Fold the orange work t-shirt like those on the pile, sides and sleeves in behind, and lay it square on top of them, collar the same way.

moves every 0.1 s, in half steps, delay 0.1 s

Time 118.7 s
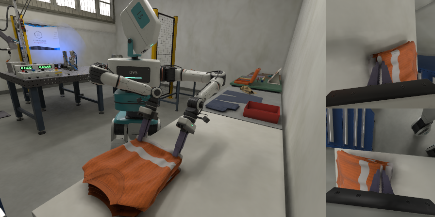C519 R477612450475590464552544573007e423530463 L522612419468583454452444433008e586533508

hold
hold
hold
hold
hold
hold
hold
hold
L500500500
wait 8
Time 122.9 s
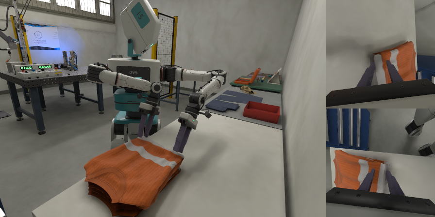C519 R480605454479593470554536576048e421527463 L525606423468583454452445432045e588532514

R503464504505500497500 L503464504498498500506
R500464502505500497500 L500462502498498500500
R500464500505500497500 L500462500
R497462495 L497462496
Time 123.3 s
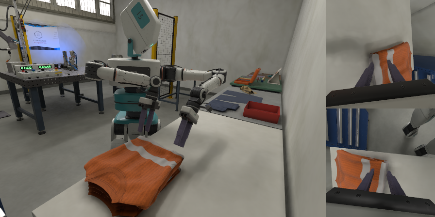C519 R480598454482595474554532578048e418523462 L525598424468582453453443433051e589530517

R494462489500500500503 L494462493e497484495
R492464483 L493460487e496482493
R489464478 L490460484e493484485
R484462471 L485460479e489484478
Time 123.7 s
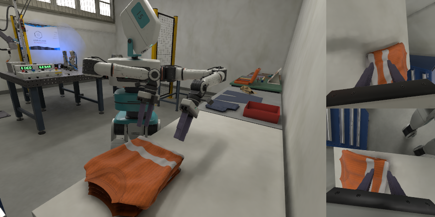C519 R479589452482595475554531578051e416519462 L524589422468582453453443433051e588527515

R480462465 L484458471e486482472
R477462460 L481460467e483482469
R476462452 L478460464e481480467
R472462446 L475458458e476478462
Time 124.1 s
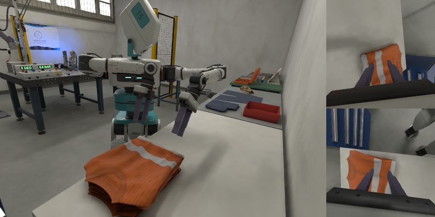C519 R475581443482595475554531578051e411515462 L520580415468582453453443432051e584523507

R470462445 L475458456e473480461
R470464445 L475460456e471480461
R473470448 L477466460e472484465
R476476456 L480470465e476486472
